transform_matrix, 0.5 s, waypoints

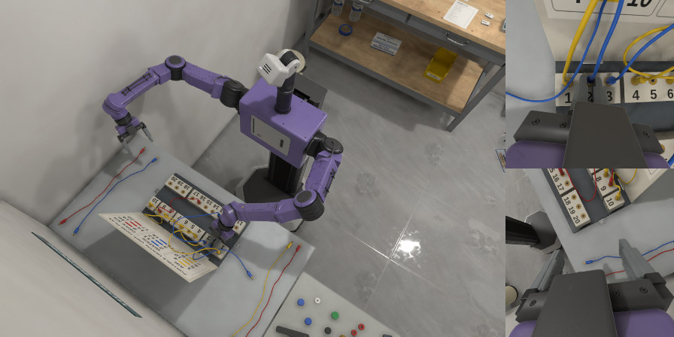R 474 -448 1091, 14 51 -85, 97 -26 0, 93. L 600 46 918, 60 -9 -80, -15 -99 0, 11. Base. Camera 829 405 2477, -36 -25 -90, -59 81 1
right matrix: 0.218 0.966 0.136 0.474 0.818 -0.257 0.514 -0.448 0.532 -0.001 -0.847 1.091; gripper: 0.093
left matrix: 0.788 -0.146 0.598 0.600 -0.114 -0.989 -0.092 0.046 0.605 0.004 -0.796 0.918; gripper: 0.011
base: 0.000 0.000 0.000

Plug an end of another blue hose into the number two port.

right matrix: 0.219 0.966 0.135 0.475 0.818 -0.257 0.515 -0.448 0.532 -0.003 -0.847 1.091
left matrix: 0.794 -0.146 0.591 0.601 -0.115 -0.989 -0.090 0.046 0.597 0.004 -0.802 0.913; gripper: 0.000
